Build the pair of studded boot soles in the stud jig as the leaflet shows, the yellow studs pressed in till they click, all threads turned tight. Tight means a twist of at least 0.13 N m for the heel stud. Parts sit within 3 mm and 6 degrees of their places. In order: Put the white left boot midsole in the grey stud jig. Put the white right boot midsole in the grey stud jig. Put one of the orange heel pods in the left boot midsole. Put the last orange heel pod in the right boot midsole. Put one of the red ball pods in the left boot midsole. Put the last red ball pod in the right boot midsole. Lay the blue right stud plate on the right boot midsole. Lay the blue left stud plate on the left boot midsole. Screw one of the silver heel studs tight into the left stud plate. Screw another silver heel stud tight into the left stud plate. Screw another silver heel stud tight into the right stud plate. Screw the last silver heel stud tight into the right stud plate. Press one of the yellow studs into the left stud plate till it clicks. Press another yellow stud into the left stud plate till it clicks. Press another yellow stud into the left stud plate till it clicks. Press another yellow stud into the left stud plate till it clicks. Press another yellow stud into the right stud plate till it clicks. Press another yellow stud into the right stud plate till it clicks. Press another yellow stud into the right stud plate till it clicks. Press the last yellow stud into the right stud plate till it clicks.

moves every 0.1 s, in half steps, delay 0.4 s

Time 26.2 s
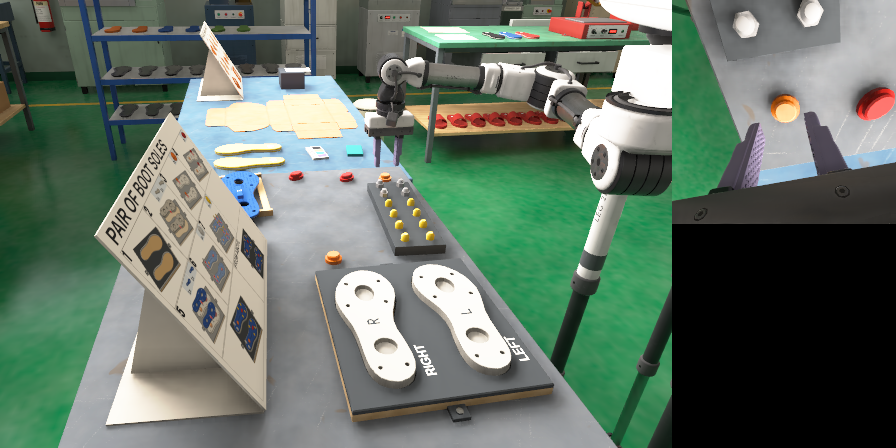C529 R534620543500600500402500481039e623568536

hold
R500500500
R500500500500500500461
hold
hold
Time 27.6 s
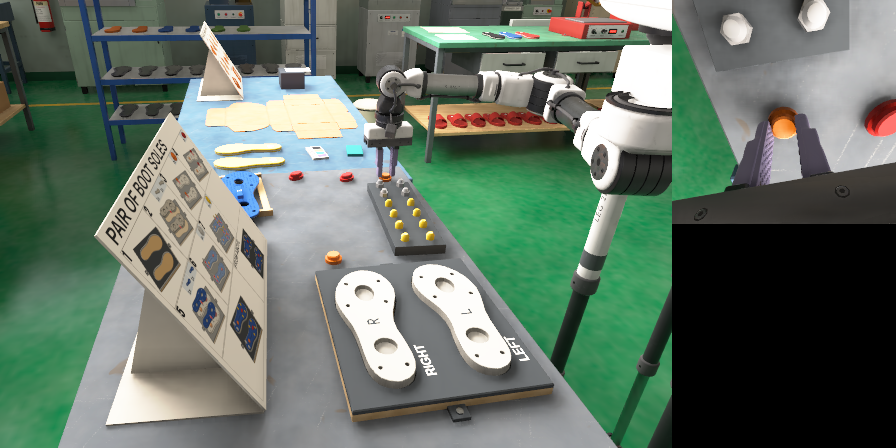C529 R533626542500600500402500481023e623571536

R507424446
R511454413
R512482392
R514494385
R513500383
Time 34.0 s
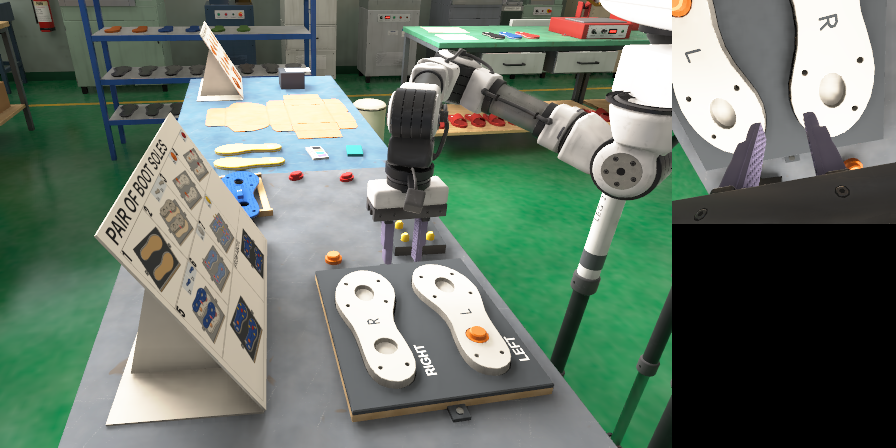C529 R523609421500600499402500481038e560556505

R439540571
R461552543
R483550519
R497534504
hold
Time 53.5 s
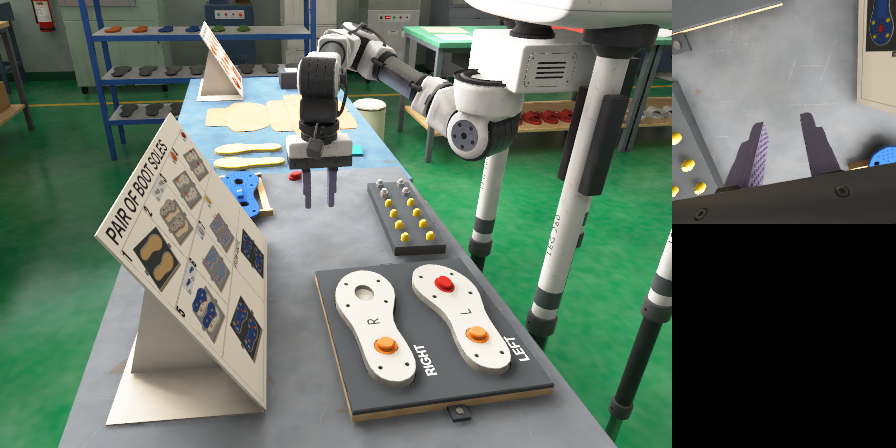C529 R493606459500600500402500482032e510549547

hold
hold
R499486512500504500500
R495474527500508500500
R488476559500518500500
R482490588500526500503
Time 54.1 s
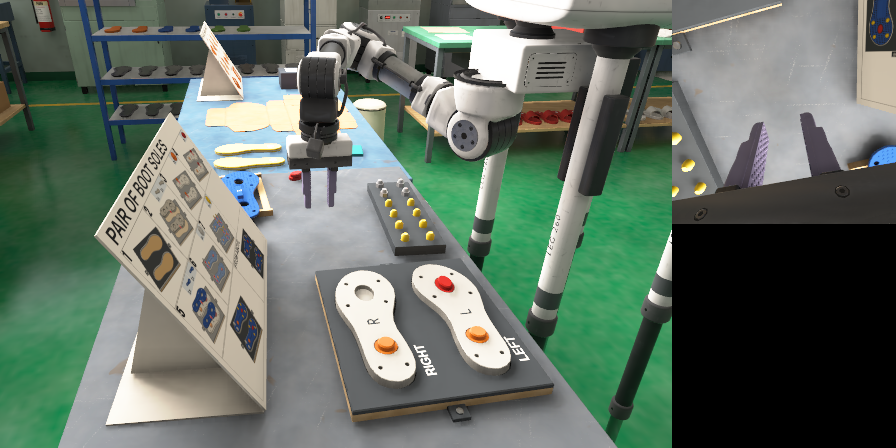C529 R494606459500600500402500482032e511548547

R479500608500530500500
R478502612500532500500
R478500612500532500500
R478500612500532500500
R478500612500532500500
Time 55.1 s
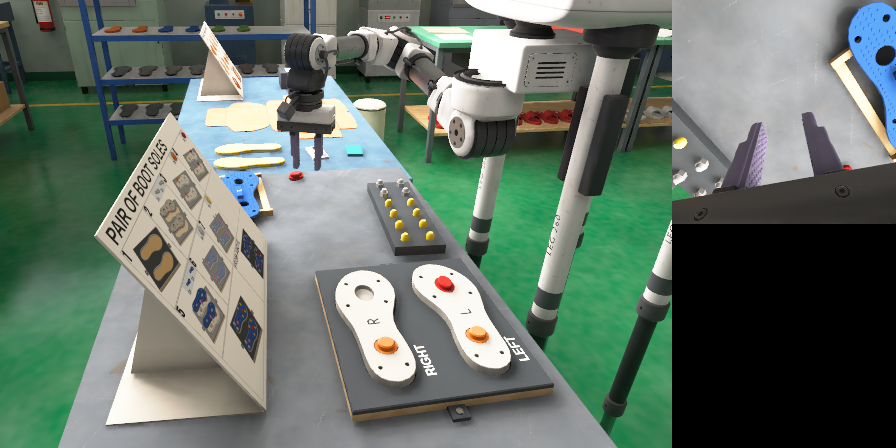C529 R485602501500600499403500524035e544554570

R478508611501532502500
R480522603502530499500
R485550580502524499500
R490574554501516502500
R494576525
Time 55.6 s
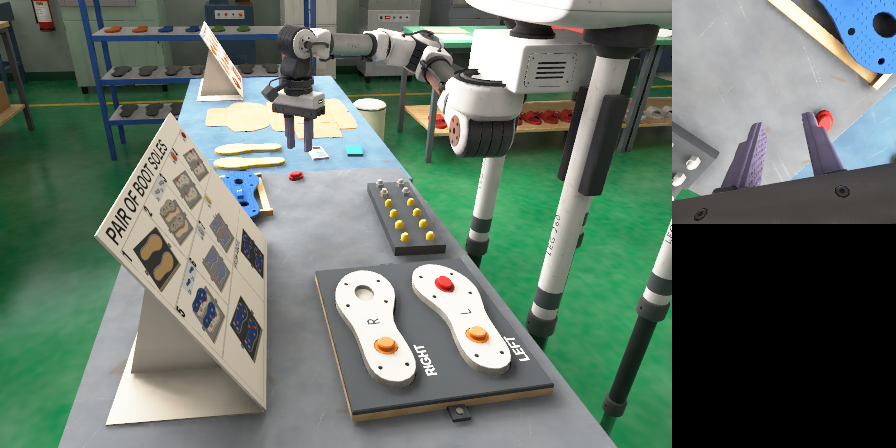C529 R479602529500600499414500551038e557557574

R497558508
R500532500502500499500
hold
hold
hold
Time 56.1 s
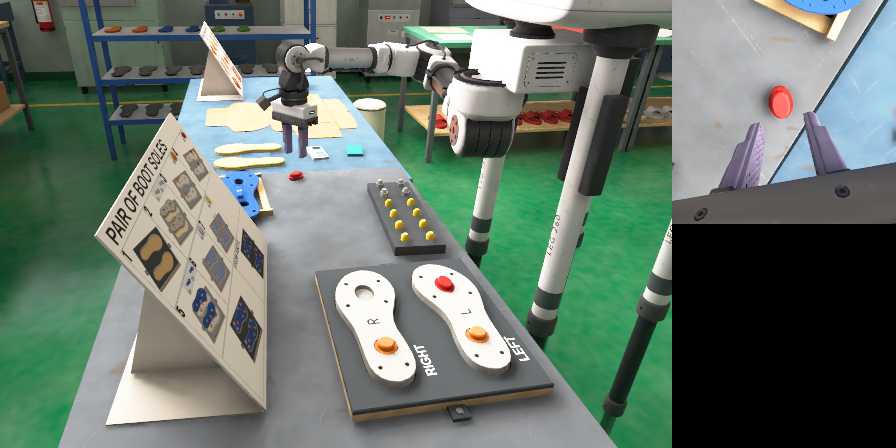C529 R476618544500600499423500564038e560564576

R499500498
hold
R499500498
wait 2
R502512495500512500500
R503524492500522500500
R503532492500522500500
R501532497500512500500
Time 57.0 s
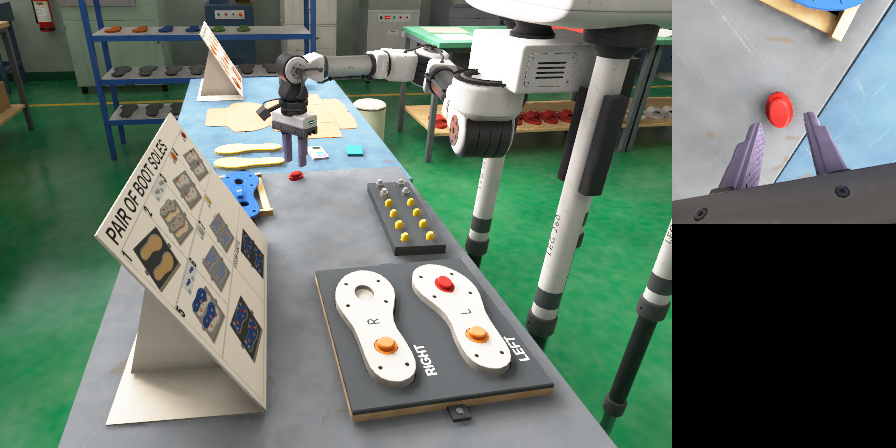C529 R476619544500600500423500564038e560565576

R500522500
hold
R500500500
R500500500500500500462
hold
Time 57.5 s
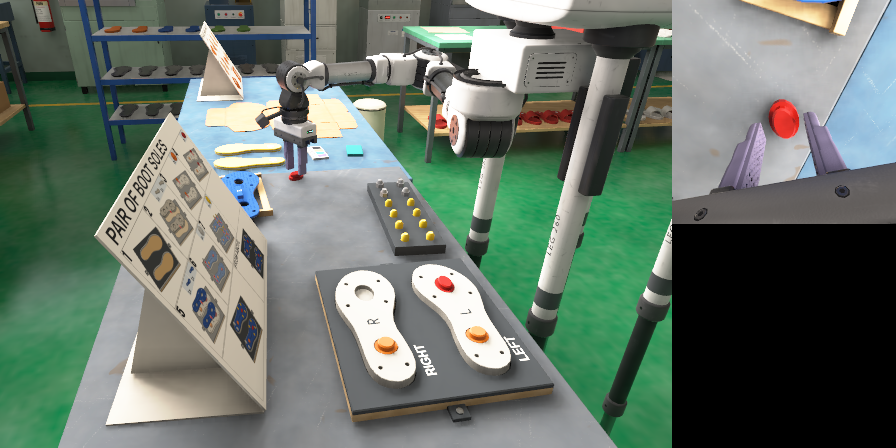C529 R477626543500600500432500573038e560567576

R500500500
hold
hold
hold
hold
hold
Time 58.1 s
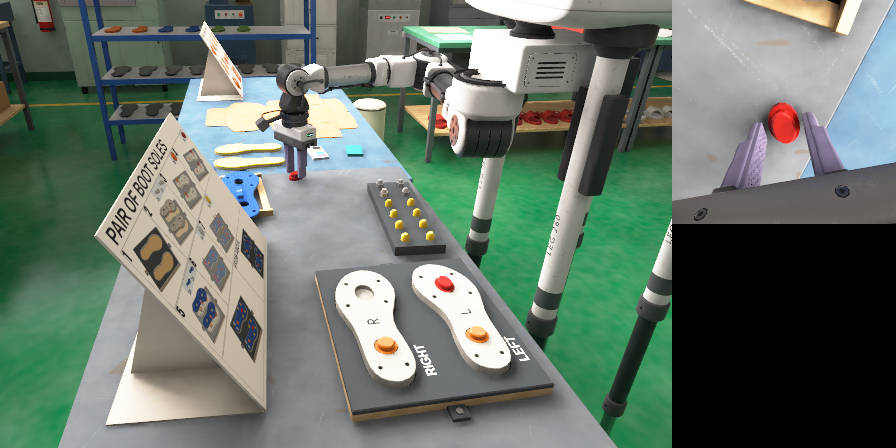C529 R477626543500600500432500573022e560567576

hold
hold
hold
R501500502
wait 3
R500474500
R501448497
R502418490
R507408477500496500500
R515424444500488500500
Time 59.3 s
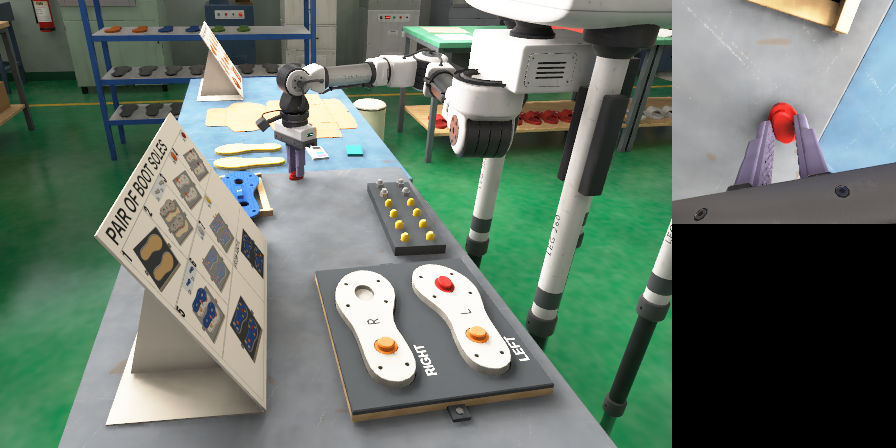C529 R477625543500600500432500573020e560567576

R524456411500480500500
R530482390500476500500
R530494386500474500500
R531500383499474498500
R531502383497474499500
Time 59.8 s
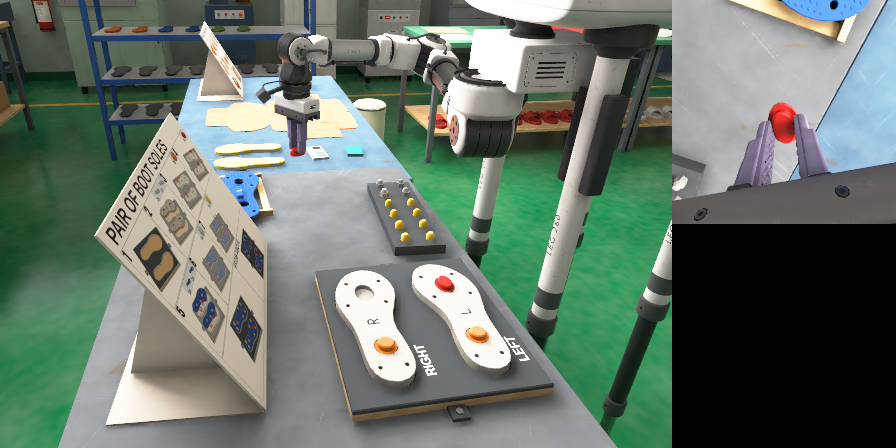C529 R480607532500600500427500568020e559557574

R532502382497474499500
R531500385500474500500
R531500383500474500500
R531502383498474501500
R533500384497474499500
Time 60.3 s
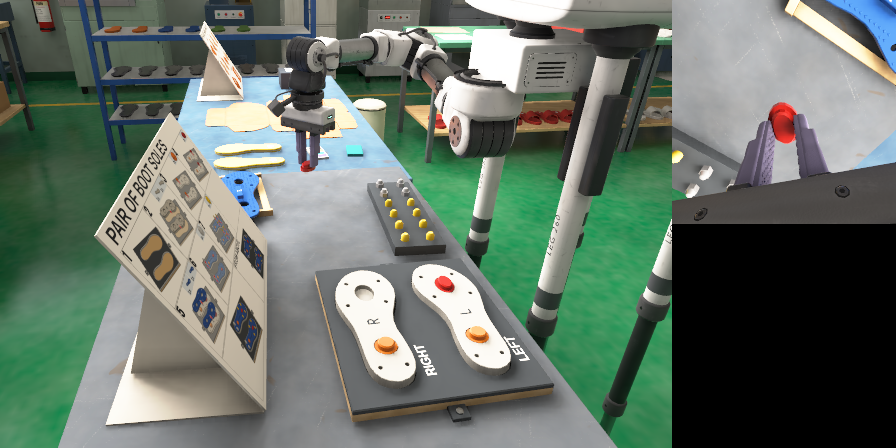C529 R488606503500600500413500550020e547554571

R531500383499474498500
R531500383500474500500
R531500383498474501500
R531500385498474501500e402506412
R531500385497476499500e399524400
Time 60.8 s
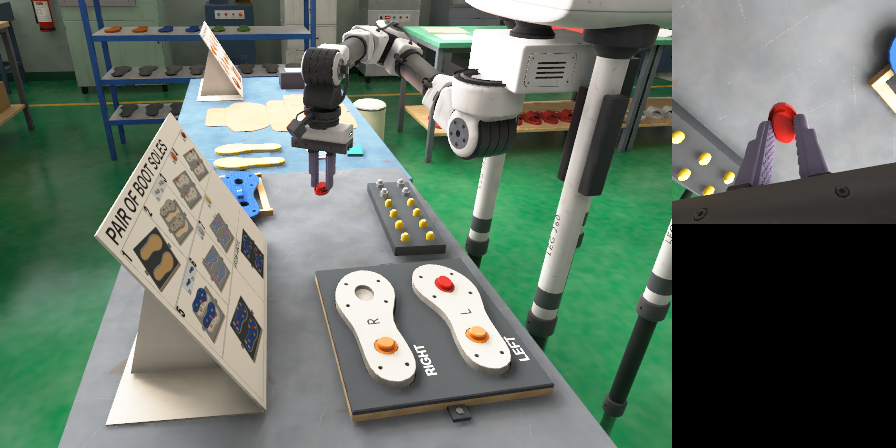C529 R496606474500600501404500528020e525548559

R531500383499476498500e408514391
R531500385500474500500
R533500384498474501500
R531502385498474501500
R530514390498476501500
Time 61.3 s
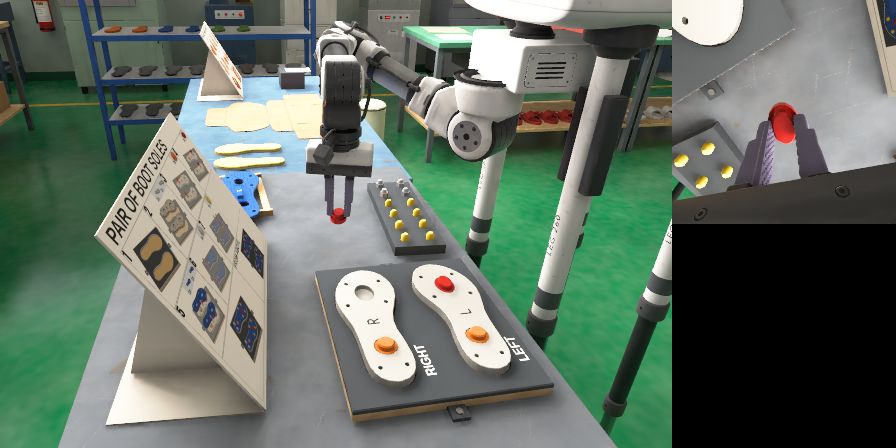C529 R505606442500600501400500504020e501548534

R526528401498478501500
R517540434498486501500
R509544467499492498500
R502532490
hold
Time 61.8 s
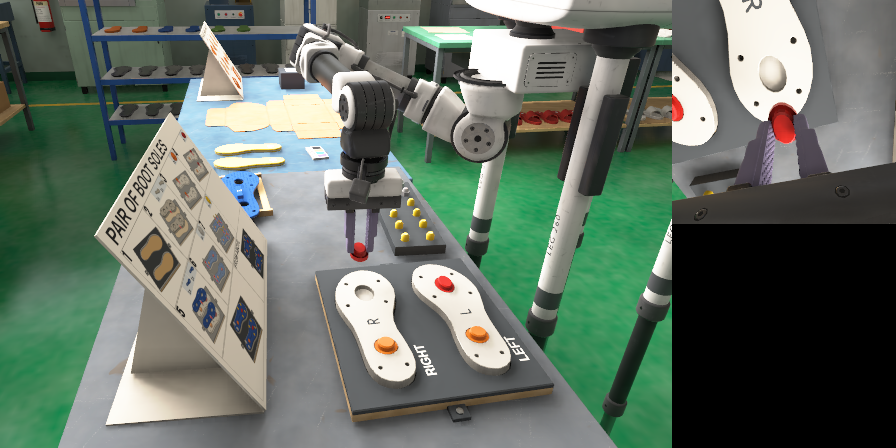C529 R512609416500600500401500485020e489545503

hold
hold
R498514501500502500500
R498528501
R498532501500502500500
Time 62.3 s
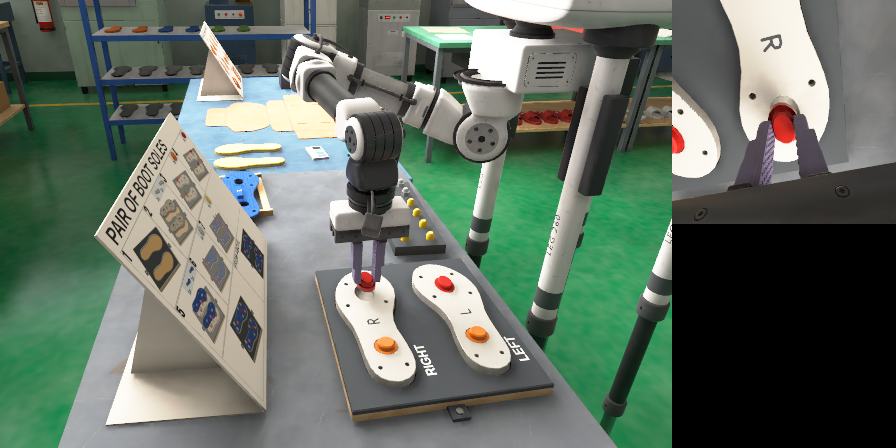C529 R513615412500600500402500481020e487548498

R500524500
R500514500
hold
hold
R500502500500500500512
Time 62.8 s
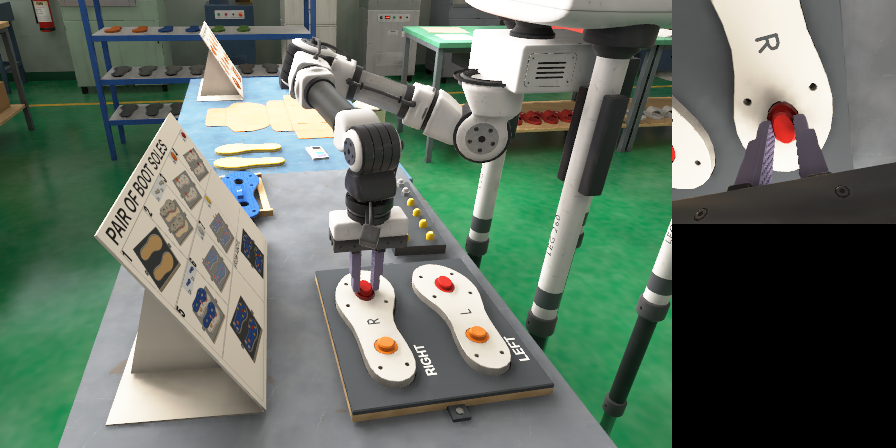C529 R513620412501600500402501482020e486551498

hold
hold
hold
hold
hold
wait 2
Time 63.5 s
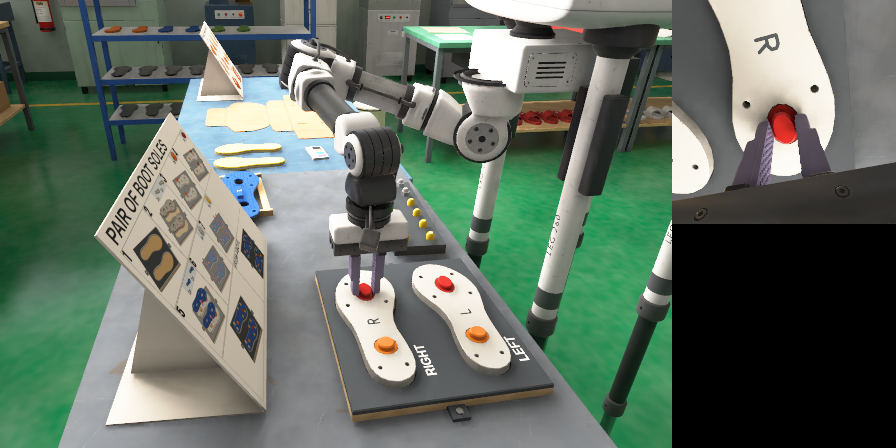C529 R513621412501600500402501482032e486551497

R500476500
R498452505
R485436529
R470442557
R456464583500498500500
R450486599
R446498606
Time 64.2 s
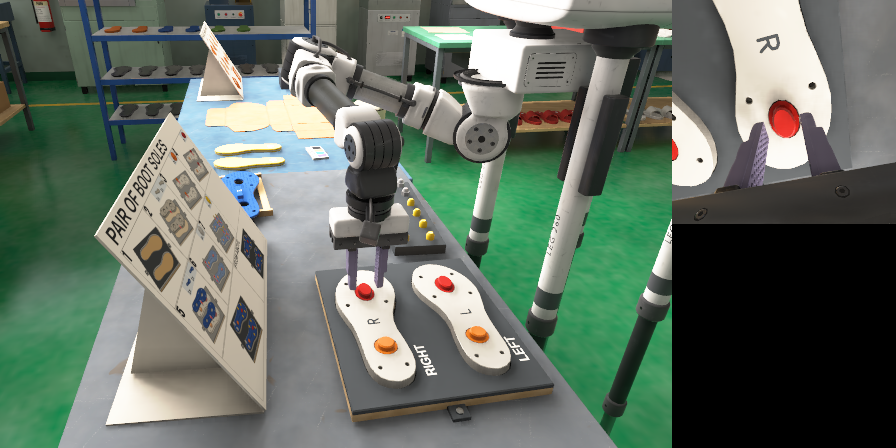C529 R512613414500600500402500482032e488547501

R445500606502498499500
R444502605
R442502606
R441500604500498500500
R438500601
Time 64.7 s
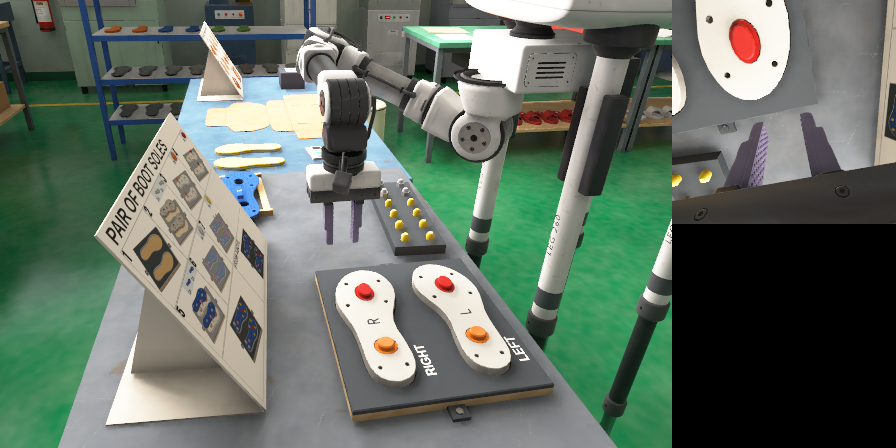C529 R500608438500600500402500481032e497550528

R435500600501498502500
R432500599503498501500
R429500596502496499500
R425500594
R424500592
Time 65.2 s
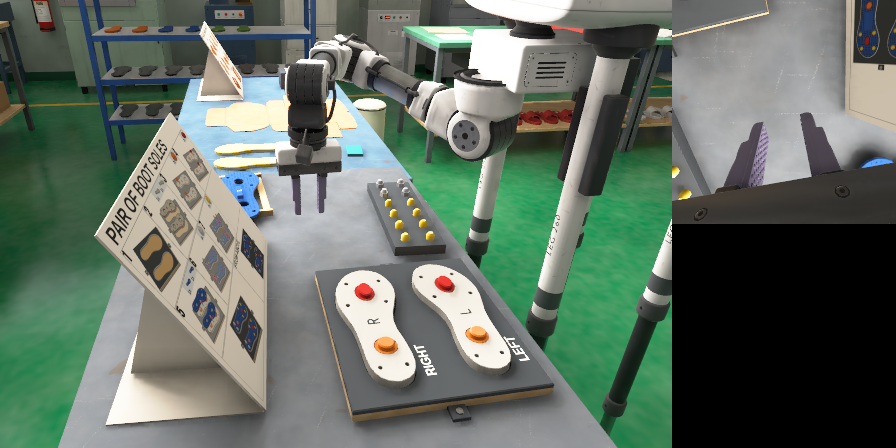C529 R486608462500600499402500480032e511557550

R423500590501498502500
R423500588
R423502588
R423512586500498500500
R431524578
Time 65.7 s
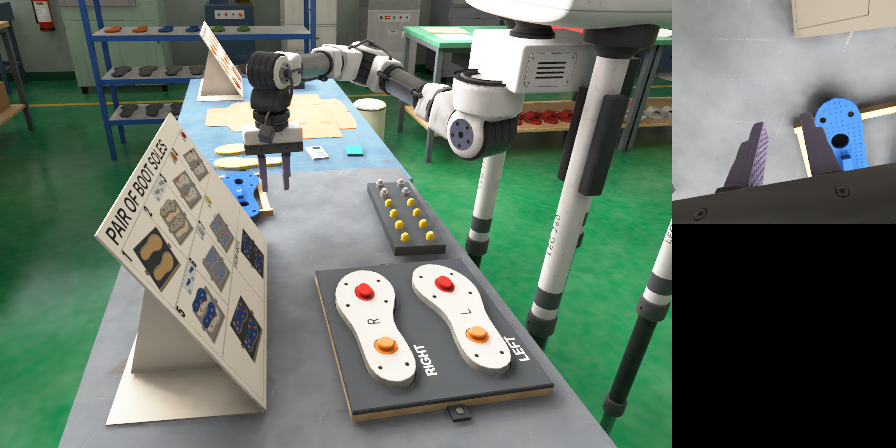C529 R467608486501600500403501477032e519561559

R452538552
R475544526
R492530506
R497512499
hold
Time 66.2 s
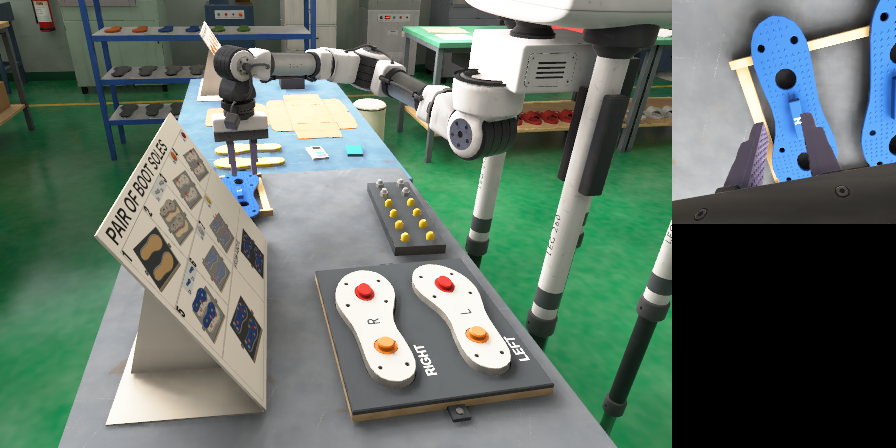C529 R448612507501600499403501476032e520565560

hold
R500500500
hold
R502506499
R503520496
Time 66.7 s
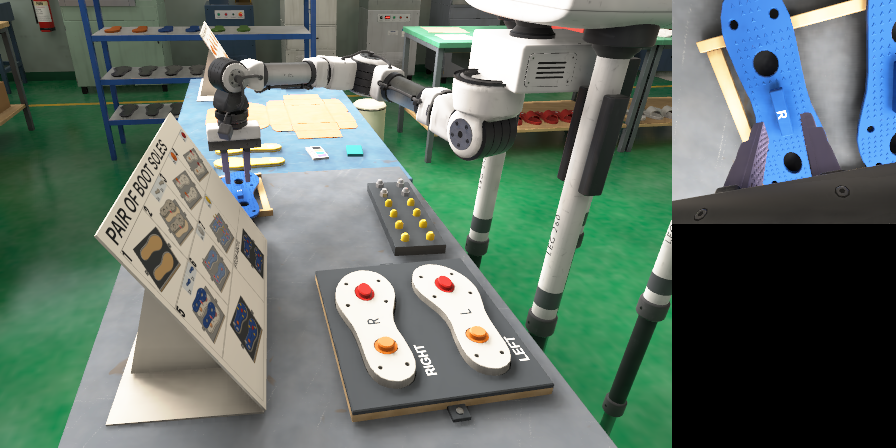C529 R446617509500600500403500476032e520567560

R504532494e502522504
R503534496e502524504
R500524500
R500510500
hold
hold
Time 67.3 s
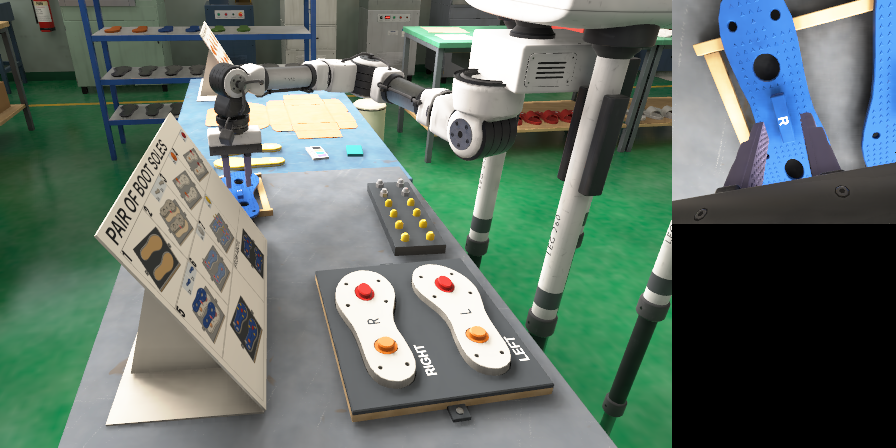C529 R447621508500600500403500476032e520570560

R500500500500500500468
hold
hold
hold
hold
hold
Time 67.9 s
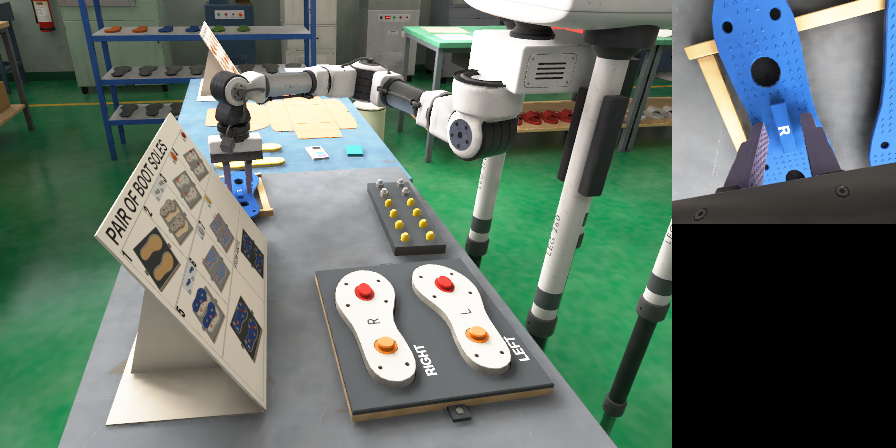C529 R447623508500600500403500476032e520571560

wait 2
R500476500
R502448499501498502500
R513418498501492502500
R530406497500482500500
R557420484500468500500e529448510
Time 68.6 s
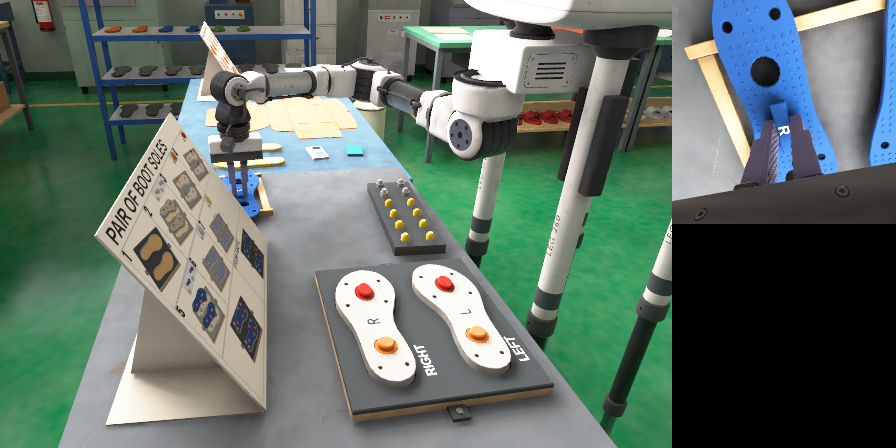C529 R447622508500600500403500476013e520570560

R581450466501460497500e541448516
R586476439501470497500e525460506
R577490414499486498500
R565498400
R562500393500502500500
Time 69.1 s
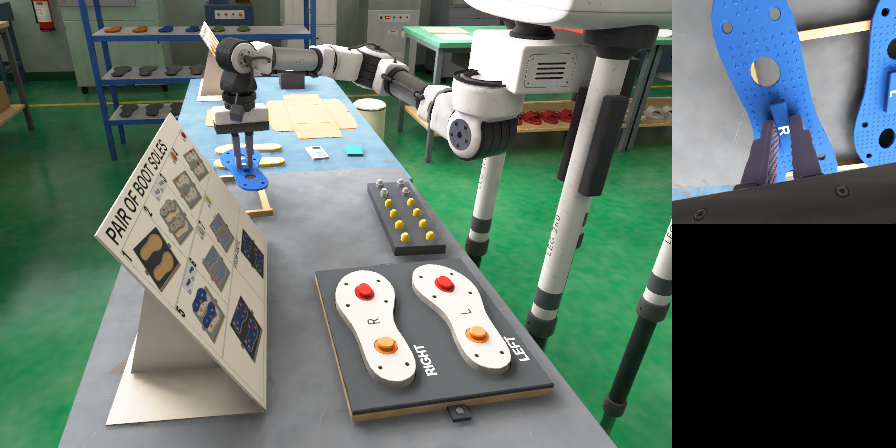C529 R457603505499600500410500457013e525558562

R558500390500506500500
R555502389500508500500
R554502390499510498500e441492451
R553502393497510499500e439494443
R552502391498510501500
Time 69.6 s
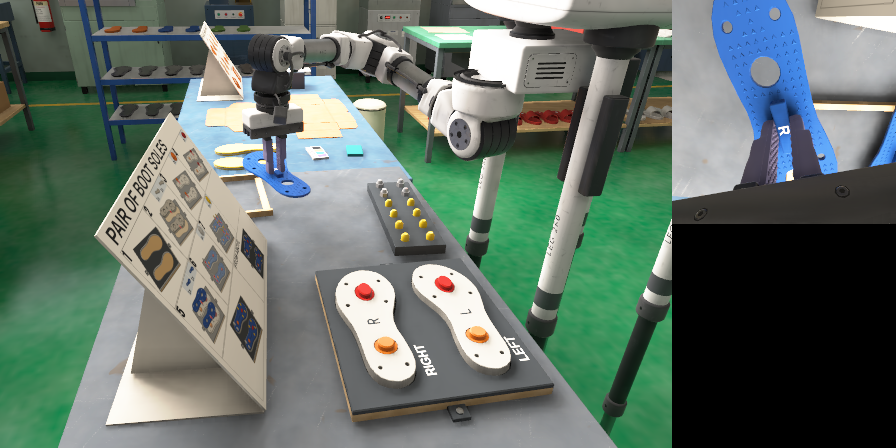C529 R473602483500600501412500452013e521552557

R552504391500510500500
R554504390500510500500
R552504391498510501500e442488408
R552504391498510501500e443494401
R551504389497510499500e442510393
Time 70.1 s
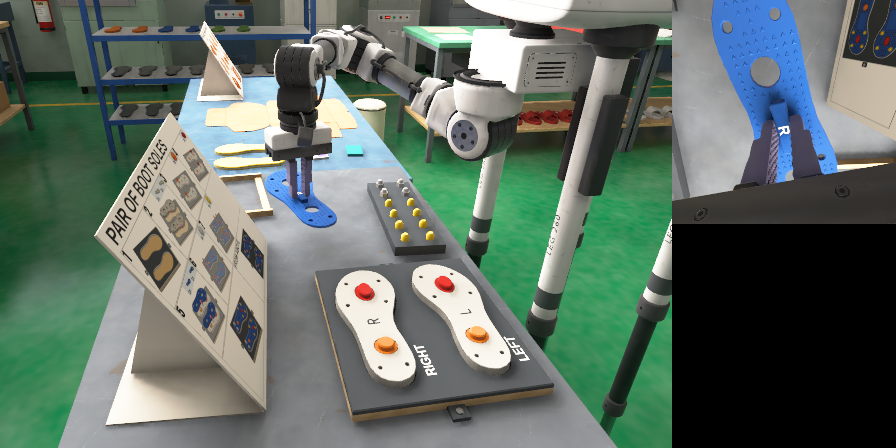C529 R487603456500600500408500460013e506548541

R549506390500512500500e445516386
R549508390500512500500
R549508390500512500500
R549506390498512501500e482492380
R545512394498512501500e481524383
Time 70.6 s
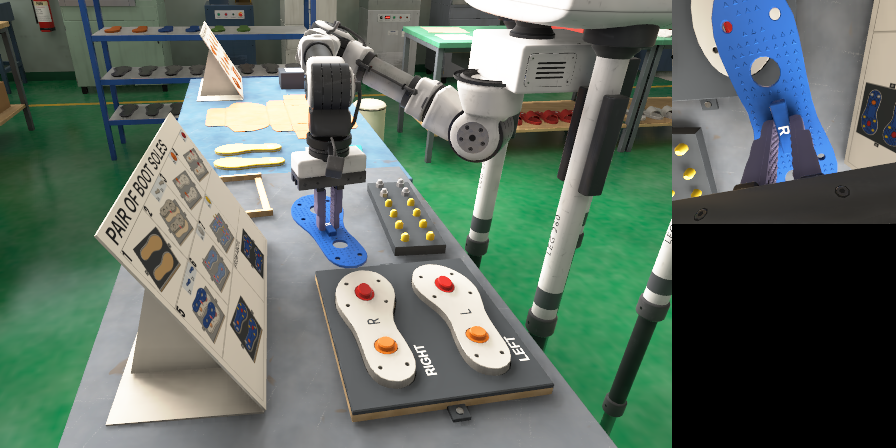C529 R501604428500600500405500469013e491547514

R541524405498512501500e486536392
R528538433
R515542466498504501500
R504530489
hold
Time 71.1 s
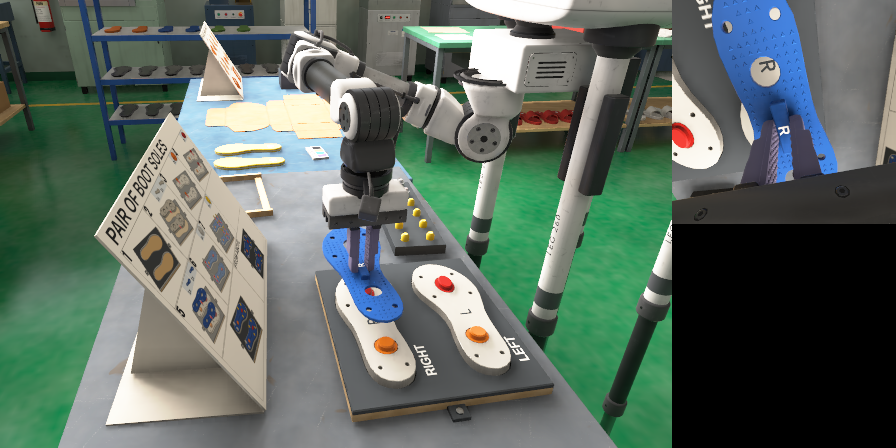C529 R513607401500600501402500479013e486550484

hold
hold
hold
R498514501
R498528501
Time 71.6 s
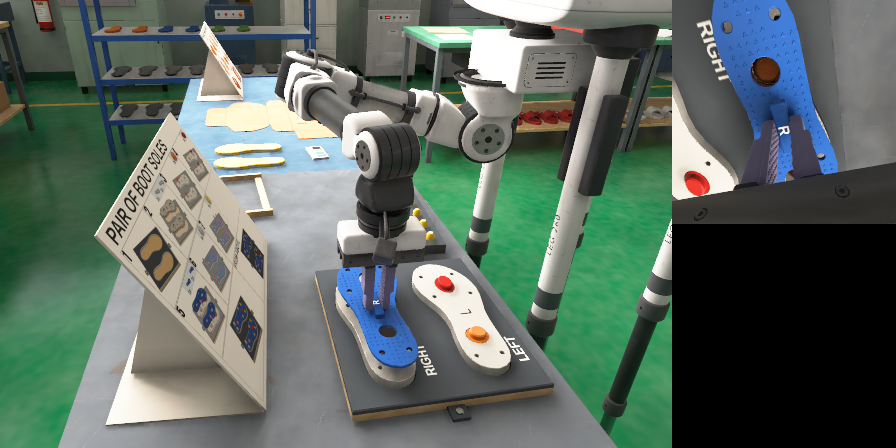C529 R516614394500600500402500482013e486553479

R498532501
R500524500
R500514500
hold
hold
R500504500500500500513
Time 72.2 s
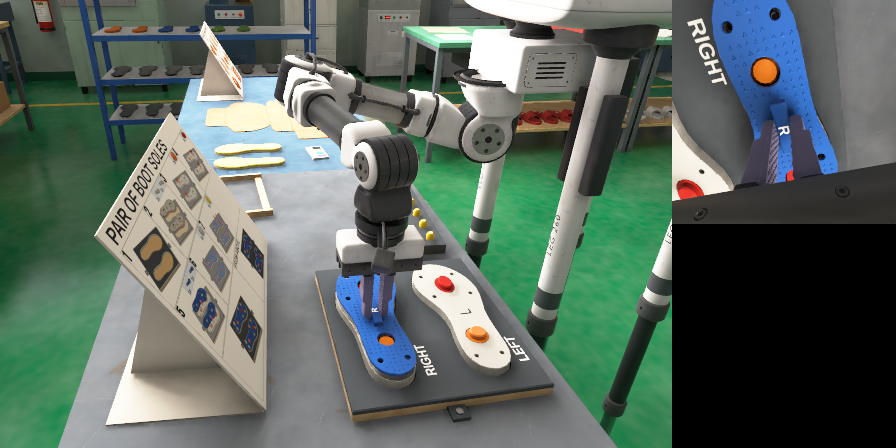C529 R515619394500600500402500482013e485555478

hold
hold
hold
hold
hold
hold
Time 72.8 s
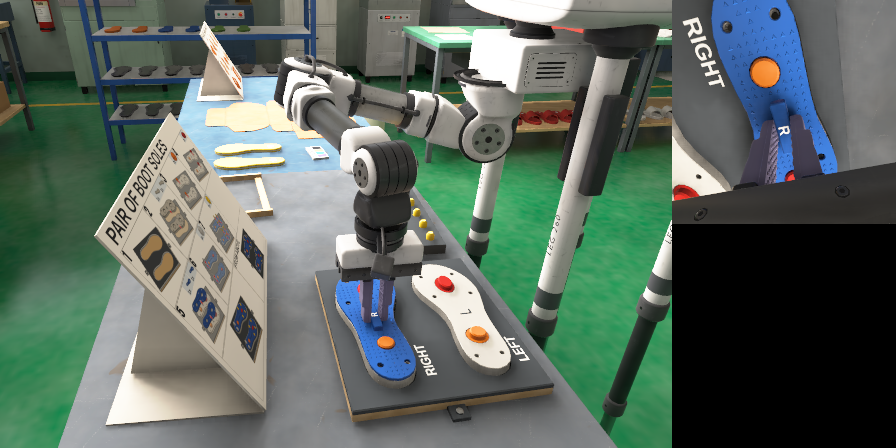C529 R515620394500600500402500482026e485555478

hold
R501476502
R497452508
R485440534
R471450565502498499500
R460470592
R455490606500498500503
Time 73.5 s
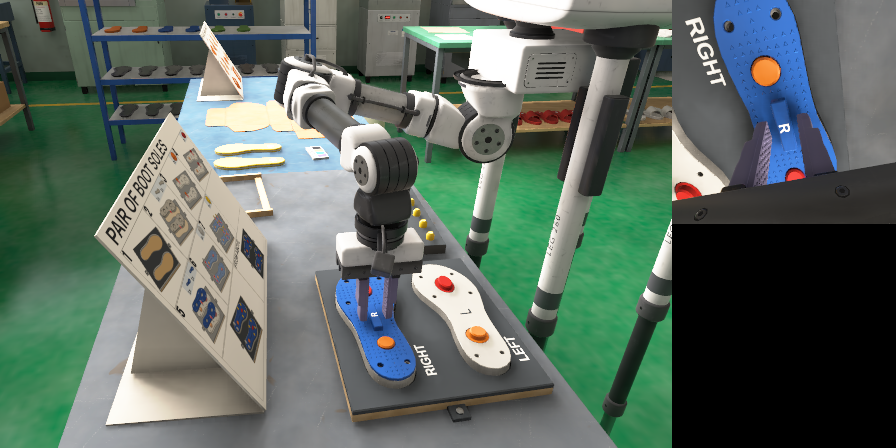C529 R515615394500600500402500482026e485553479

R453500611
R452502612
R452500612502498499500
R452500612
R452500612
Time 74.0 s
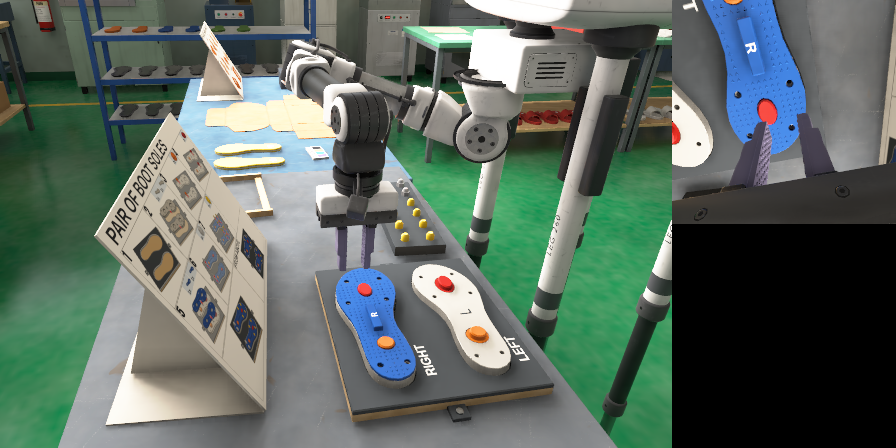C529 R504608419500600499402500481027e487552505

R452502612
R449500611502498499500
R445500608e557530586
R443500607
R441500604
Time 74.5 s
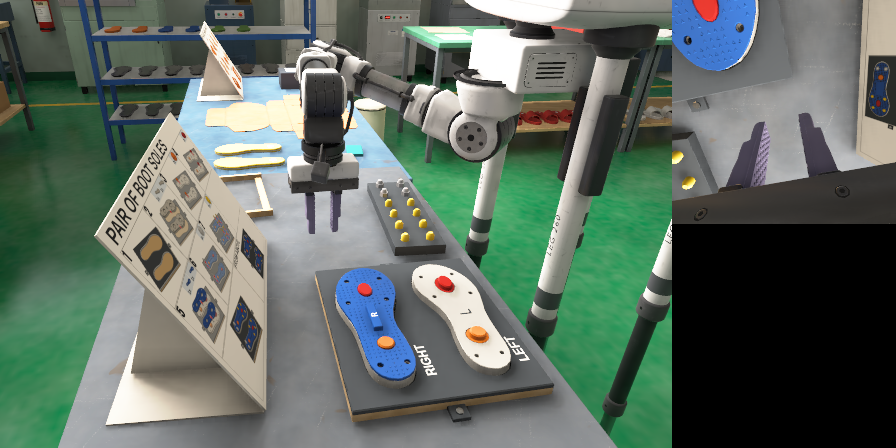C529 R492609448500600499402500480029e498557535

R436500602500498500500
R430500598501498502503e549500543
R422500593501498502500e540496532
R417500586
R408500577502498499500
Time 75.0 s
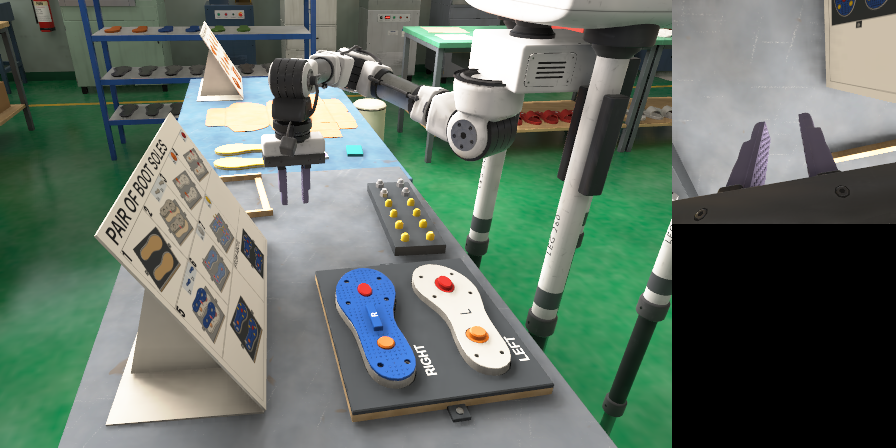C529 R478608472500600499402500478029e513563554

R401500567
R394500551500498500500
R387500537
R381500524501498502500
R380502518
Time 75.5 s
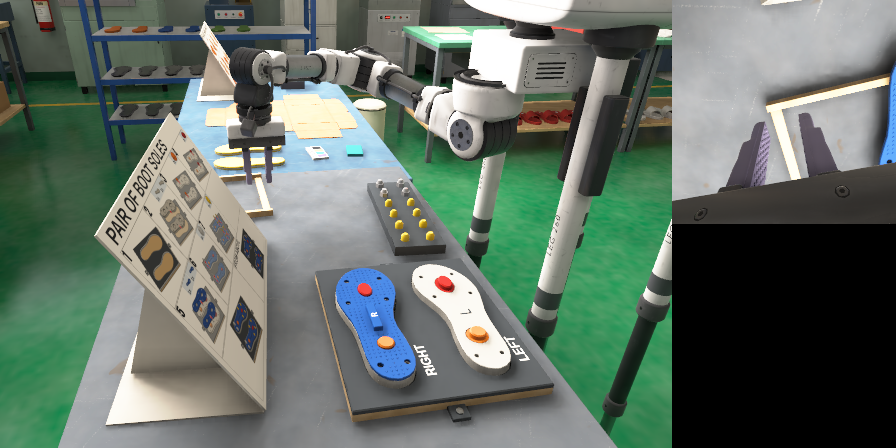C529 R456608493501600500403501477029e517564557

R385510515
R395522513501498502500
R426536507
R459544502
R484532499
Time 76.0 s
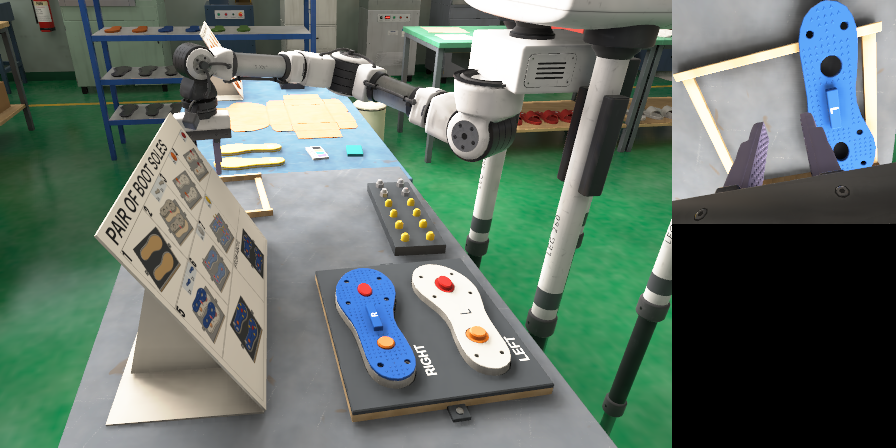C529 R427609500501600500403501476032e504564545

hold
hold
R502500499
hold
R502502499
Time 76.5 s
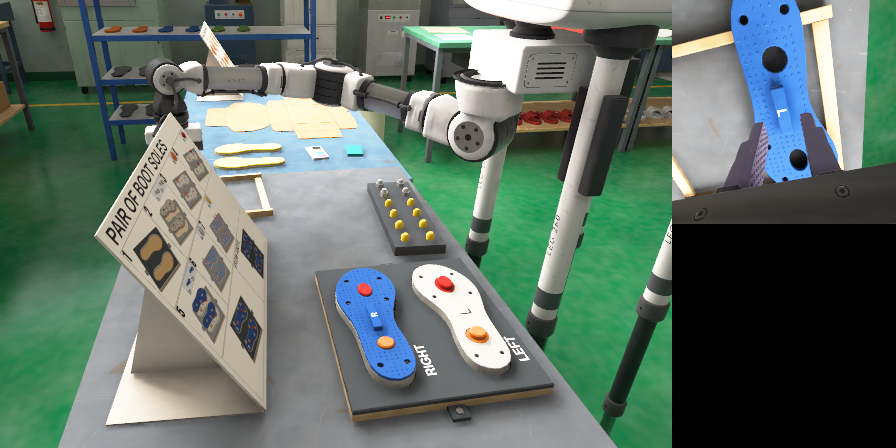C529 R416617502501600500403501475032e498568538

R502514495
R503528492
R502534495500502500500
R501530497
R500518500
